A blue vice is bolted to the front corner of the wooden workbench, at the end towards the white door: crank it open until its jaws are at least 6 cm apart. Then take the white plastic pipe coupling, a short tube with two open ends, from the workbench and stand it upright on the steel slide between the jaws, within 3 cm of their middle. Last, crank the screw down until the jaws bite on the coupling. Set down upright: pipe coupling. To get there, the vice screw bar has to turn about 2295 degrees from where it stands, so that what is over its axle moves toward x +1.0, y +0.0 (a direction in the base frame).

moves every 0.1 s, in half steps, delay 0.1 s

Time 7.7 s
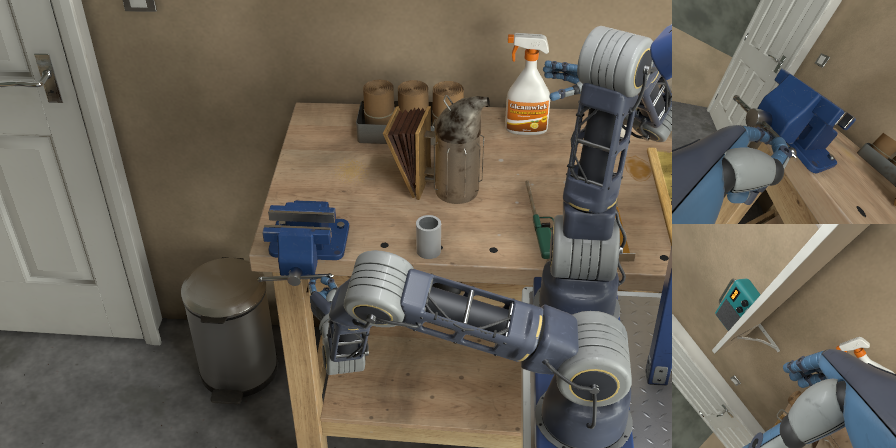C540 R596768667400500506506492600080t513490603i518589604m503590605r489590602e606715596 L484850618546514588589493455000t528435580i513405600m504466554r492468549e506774532

L395488518i511497500
L404534519i510492498
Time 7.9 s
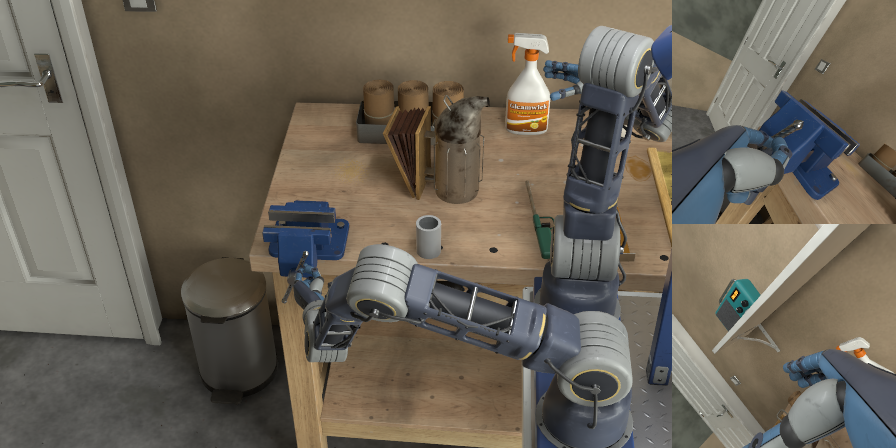C540 R596768667400500506506492599080t513490603i518589604m503590605r489590602e606715596 L474844619546514588589493455000t528435580i516420605m504466554r492468549e507772532

L436576513i508487497
L474606501i506484496
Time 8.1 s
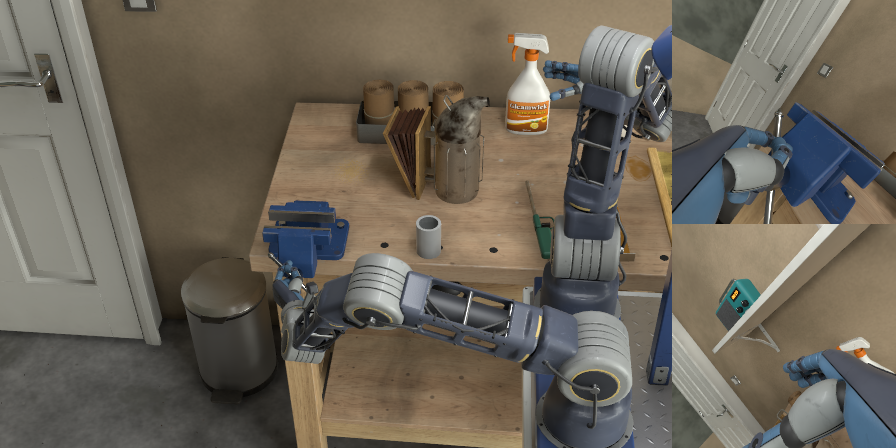C540 R596768667400500506506492599080t513490603i518589604m503590605r489590602e606715596 L464847621546513588589496454000t528435580i524426607m504466554r492468549e505780534

L526606494i503486496
L567588487i500489496
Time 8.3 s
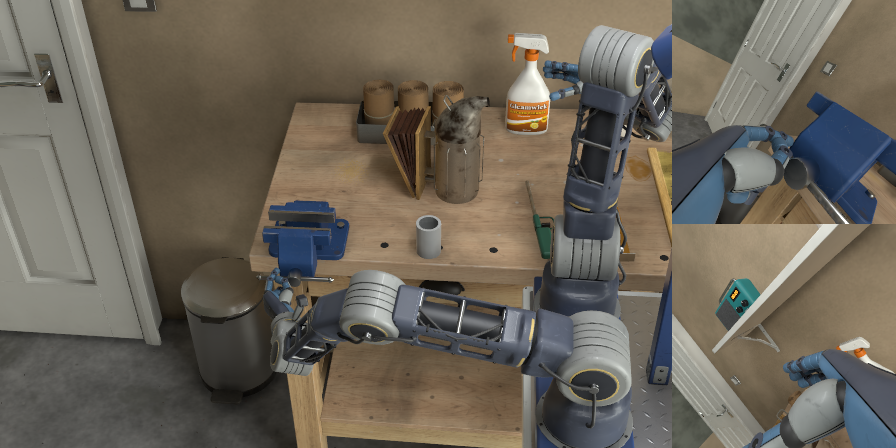C540 R596768668400500506506492600080t513490603i518589604m503590605r489590602e606715596 L461857621546513588589497454000t528435580i531416604m504466554r492468549e503791536

L597546482i496492497
L610504481i494497499
